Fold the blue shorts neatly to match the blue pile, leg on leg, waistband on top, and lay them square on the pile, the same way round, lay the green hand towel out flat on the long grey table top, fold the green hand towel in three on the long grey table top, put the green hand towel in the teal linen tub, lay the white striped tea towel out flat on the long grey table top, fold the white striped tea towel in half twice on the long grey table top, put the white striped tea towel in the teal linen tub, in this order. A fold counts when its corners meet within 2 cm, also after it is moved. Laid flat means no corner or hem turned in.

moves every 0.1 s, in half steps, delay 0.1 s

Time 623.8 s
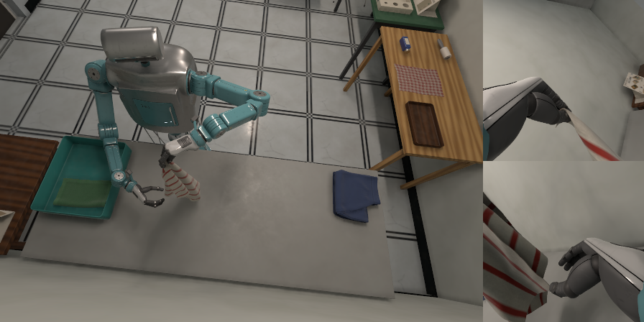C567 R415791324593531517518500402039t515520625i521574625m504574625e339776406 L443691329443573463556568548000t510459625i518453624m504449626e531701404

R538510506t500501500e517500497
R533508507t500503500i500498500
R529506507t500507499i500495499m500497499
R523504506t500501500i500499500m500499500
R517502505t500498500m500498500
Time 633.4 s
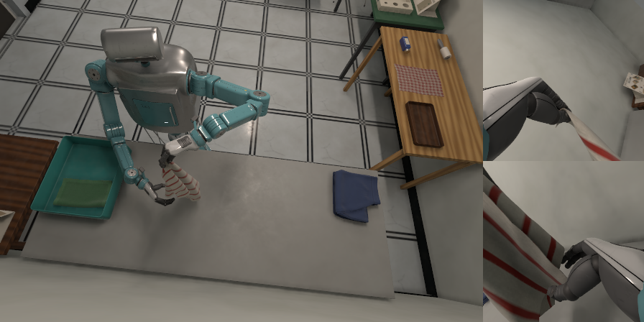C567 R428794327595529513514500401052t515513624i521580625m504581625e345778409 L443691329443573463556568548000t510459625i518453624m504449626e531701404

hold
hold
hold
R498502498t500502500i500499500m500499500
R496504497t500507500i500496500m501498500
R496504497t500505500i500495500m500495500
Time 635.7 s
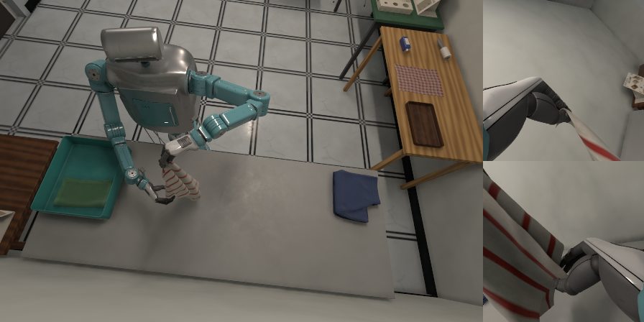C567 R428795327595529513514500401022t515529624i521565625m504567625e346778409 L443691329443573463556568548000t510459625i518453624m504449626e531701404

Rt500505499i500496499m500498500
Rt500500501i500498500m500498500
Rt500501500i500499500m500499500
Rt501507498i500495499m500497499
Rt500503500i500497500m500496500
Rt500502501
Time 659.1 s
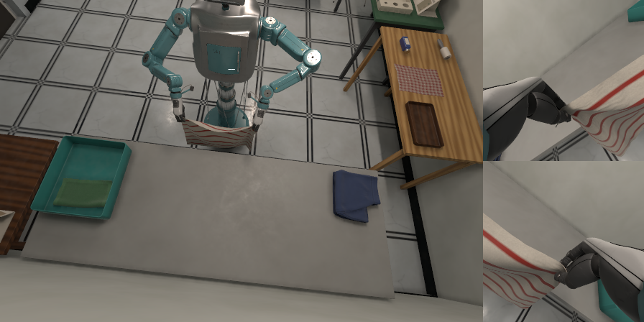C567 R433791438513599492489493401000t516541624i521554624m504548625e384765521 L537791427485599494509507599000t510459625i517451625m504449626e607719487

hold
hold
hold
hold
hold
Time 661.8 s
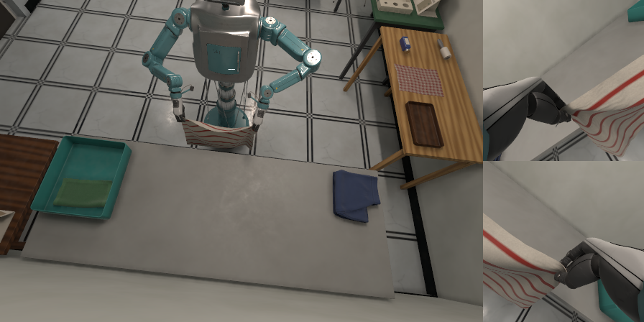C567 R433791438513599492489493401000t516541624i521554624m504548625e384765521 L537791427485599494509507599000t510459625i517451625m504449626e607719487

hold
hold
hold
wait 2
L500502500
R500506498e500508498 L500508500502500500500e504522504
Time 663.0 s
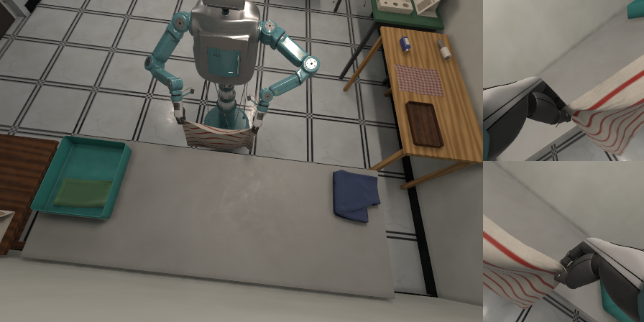C567 R433797438513599492489493401000t516541624i521554624m504548625e385773521 L537796427486599495509506599000t510459625i517451625m504449626e608733488

R500544500500500500500e506552499 L500544500e505566506
R502540500e504550498 L500540500e502562504
R500542500e504550498 L500542500e502562502
R500542500e504550498 L500542500e502562502
R500544500e504552500 L500544500e502562502
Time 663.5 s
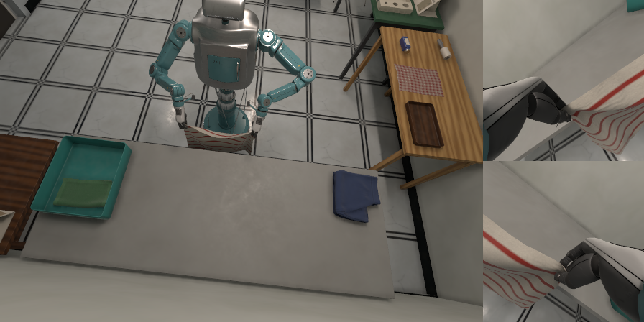C567 R433810438513599492489493401000t516541624i521554624m504548625e387787521 L537810427486599495509507599000t510459625i517451625m504449626e609752490

R500542500e506552499 L500544500e502564502
R500540500e504552498 L500542500e502564502
R500542500e504552498 L500540500e502566504
R500540500e506554497 L500538500e500566504
R500530500e508552495 L500530500e500564504
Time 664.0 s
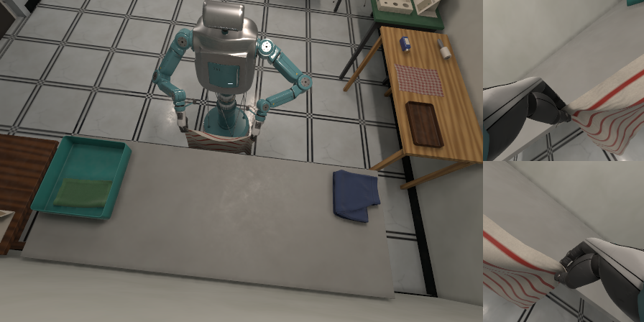C567 R433822438513599492489493401000t516541624i521554624m504548625e388801521 L537822427486599495509507599000t510459625i517451625m504449626e610769490

R500518500e507542493 L500518500e500554504
Re506522497 Le499532506
R500498500
L500500502
hold
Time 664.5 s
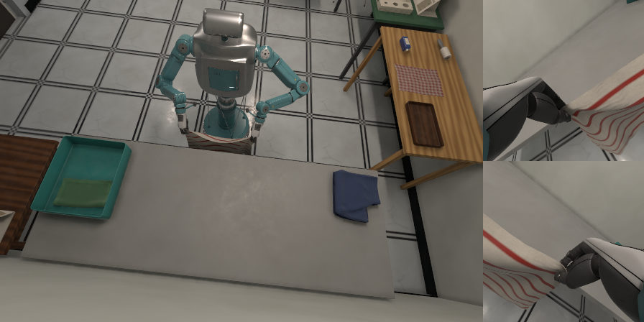C567 R433826438513599492490493401000t516541624i521554624m504548625e389809520 L537825427485599495509507599000t510459625i517451625m504449626e610779491

hold
hold
R500506496 L499504494
R499512488 L499510486
R498518480 L498516480
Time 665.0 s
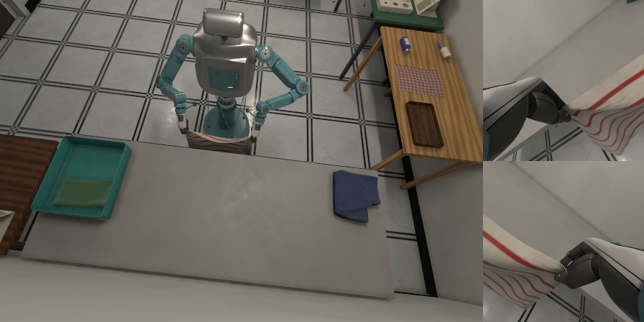C567 R433826438513599492489493401000t516541624i521554624m504548625e389809520 L537826427486599495509507599000t510459625i517451625m504449626e610780491

R497520474 L498520476
R497522470502500500500 L497522472
R497522468 L495524468502500500500
R496520464 L496522464
R496518462 L496518462
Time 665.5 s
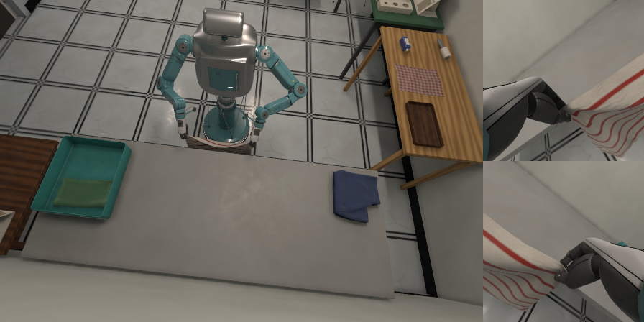C567 R432831431513599493489495401000t516541624i521554624m504548625e392810517 L536831420486599495509506599000t510459625i517451625m504449626e606783489

R496514460502500500500 L496514460
R498510460 L496510460
R498508460 L496508460502500500500
R496508460 L496508460
R496506458 L496508458
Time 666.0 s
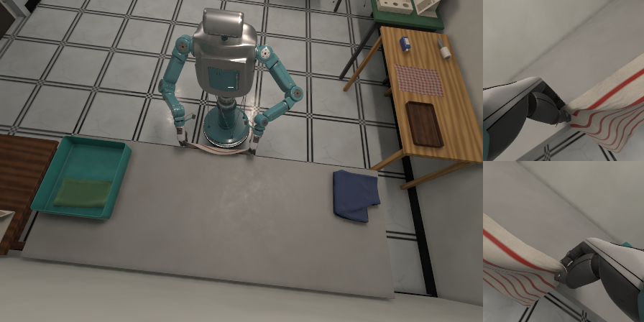C567 R431835421513599494489496401000t516541624i521554624m504548625e396809510 L535834411486599496509505599000t510459625i517451625m504449626e600785484

R496506458500500500500 L496506458
R496506460 L496504458500500500500
R496504460500500500500 L496504460
R496502462 L496502462
R497502466 L497502466500500500500
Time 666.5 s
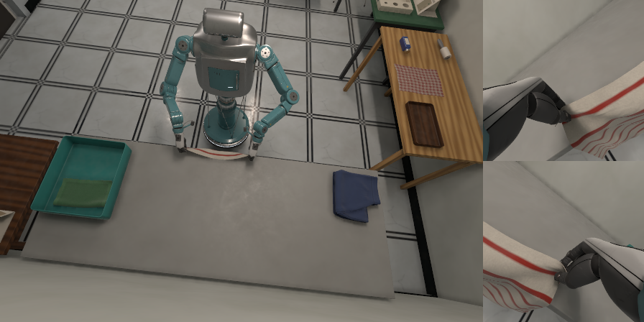C567 R430836409513599495490496401000t516541624i521554624m504548625e400806502 L534836399486599497510504599000t510459625i517451625m504449626e593786478

R497502472500500500500 L497500472
R498500480 L498500480
R499500490 L501500490
L500500496
R500500500
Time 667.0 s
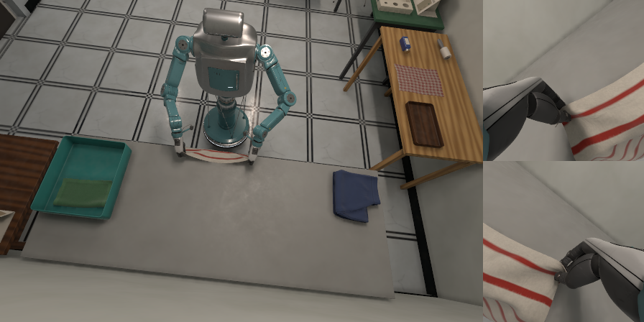C567 R430837403513599495490496401000t516541624i521554624m504548625e402804498 L533837393486599497510504599000t510459625i517451625m504449626e589785475

hold
hold
hold
hold
hold
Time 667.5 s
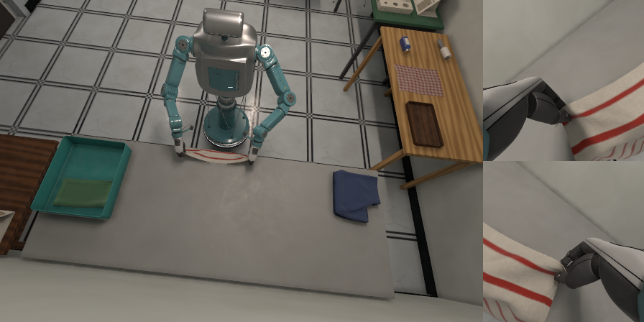C567 R430837403513599495490496401000t516541624i521554624m504548625e402804498 L533836392486599497510504599000t510459625i517451625m504449626e589785475

hold
hold
hold
hold
hold
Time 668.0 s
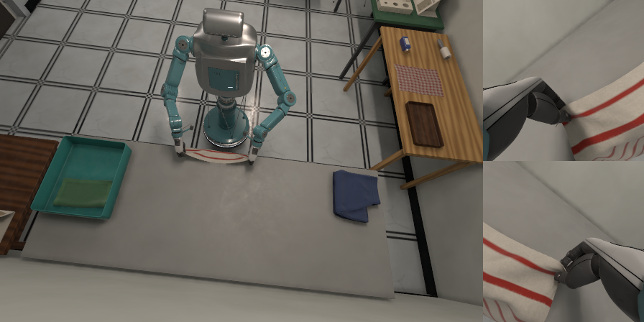C567 R430837403513599495490496401000t516541624i521554624m504548625e402804498 L533836392486599497510504599000t510459625i517451625m504449626e589785475

hold
hold
hold
hold
hold
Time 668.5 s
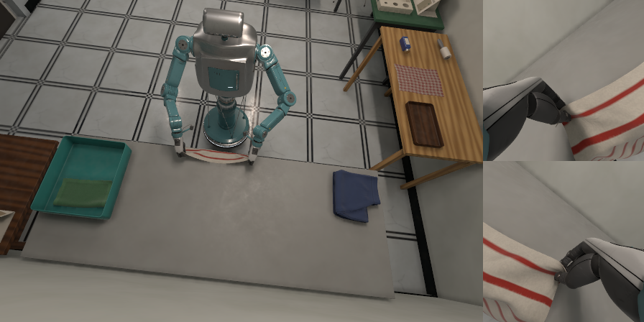C567 R430837403513599495490496401000t516541624i521554624m504548625e402804498 L533836392486599497510504599000t510459625i517451625m504449626e589785475

hold
hold
hold
hold
hold
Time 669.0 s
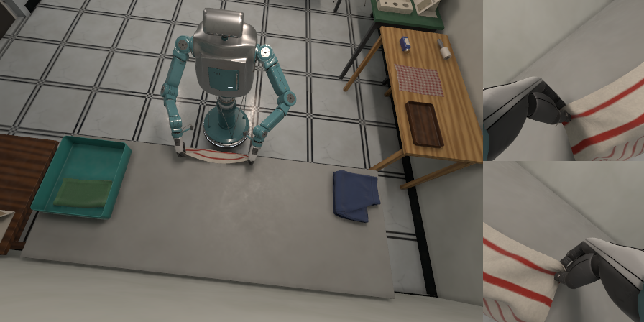C567 R430837403513599495490496401000t516541624i521554624m504548625e402804498 L533836392486599497510504599000t510459625i517451625m504449626e589785475

hold
hold
hold
hold
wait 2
B503500500
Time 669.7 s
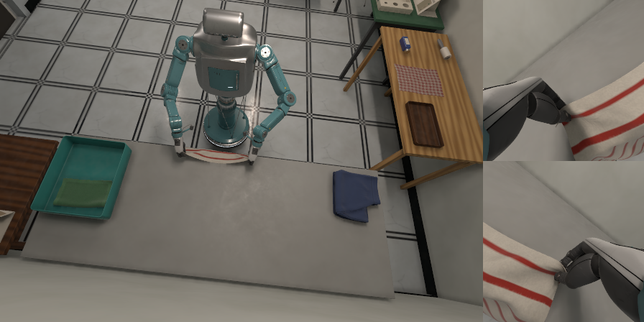C567 R430837403513599495490496401000t516541624i521554624m504548625e402804498 L533836392486599497510504599000t510459625i517451625m504449626e589785475

B512500500
L500500498502500500500 B524500500
R499504494502500500500 B536500500
B545500500
R500500498 B553500500
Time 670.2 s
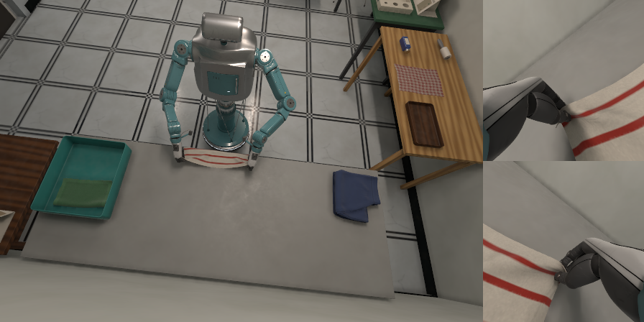C567 R428837391513599495490497401000t516541624i521554624m504548625e401804488 L532836381486599498510504599000t510459625i517451625m504449626e588785465

B560501500
B564501501
B565501501
B565500500
B562500500
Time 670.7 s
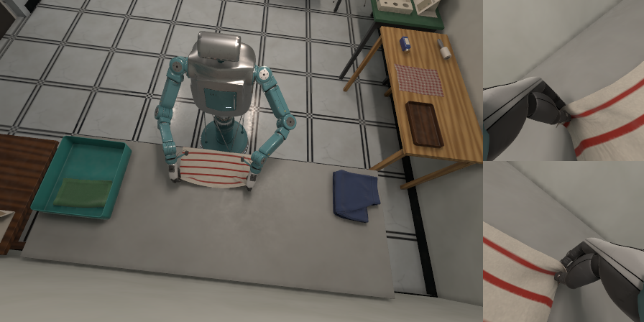C567 R426837358513599495490497401000t516541624i521554624m504548625e399803456 L529836347486599498509503599000t510459625i517451625m504449626e585785433

B557500500
B550501500
B541501500
B531500500
B520500500
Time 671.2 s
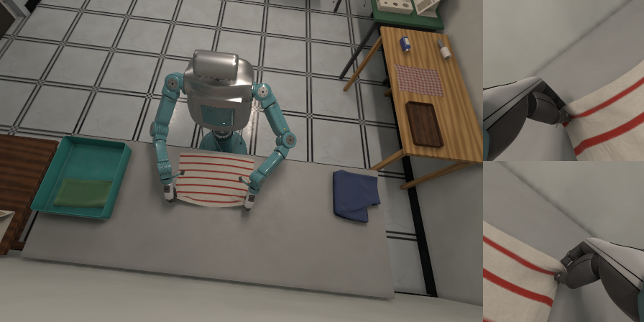C567 R423837330513599496490497401000t516541624i521554624m504548625e396803426 L526837320486599498509503600000t510459625i517451625m504449626e582785404

B509500500
hold
hold
hold
hold
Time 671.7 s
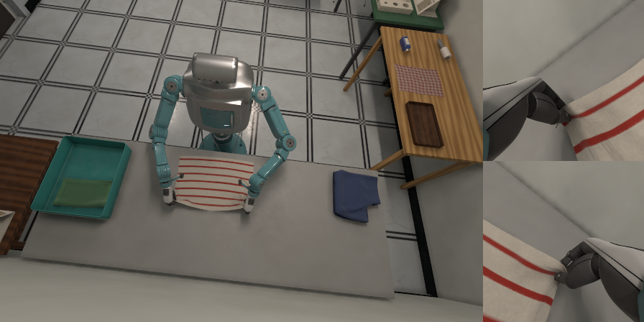C567 R422836327513599495490497401000t516541624i521554624m504548625e395803421 L526836317486599498509504599000t510459625i517451625m504449626e582785398

hold
hold
hold
R500502498502500500500 L500502498502500500500
R498504496504500500500 L502504496504500500500
R497506494506500499500 L501508494506500499500
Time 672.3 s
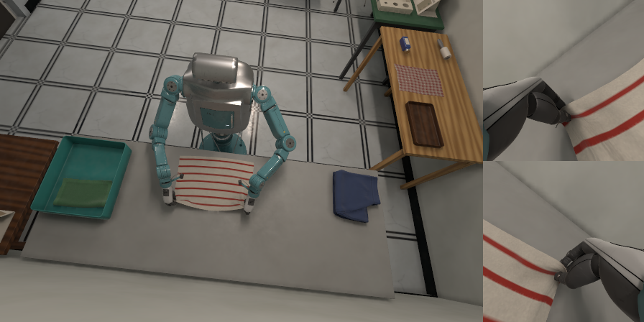C567 R422837327513599496490498401000t516541624i521554624m504548625e395803421 L526837316486599499509503600000t510459625i517451625m504449626e581785398

R495508494508500499500 L503510494508502499500
R495510492510498499500 L503512492510502499500
R495512490510498499500 L503512490512500499500
R495512488512500499500 L503512490512500499500
R495512488512500499500 L503512490512502499500
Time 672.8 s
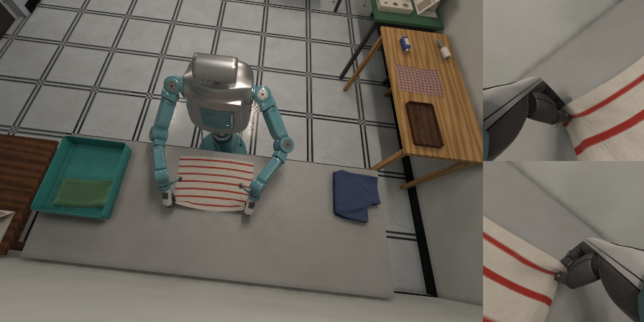C567 R421840325514599505491506401000t516541624i521554624m504548625e397801417 L527839314486599507510494599000t510459625i517451625m504449626e578784396

R497512488512500499500 L503512488512502499500
R497512488512500499500 L501512488512500499500
R497508488512500499500 L501510488512500497500
R497508490510498499500 L501510490510500497500
R497506494508498499500 L499506492508500499500
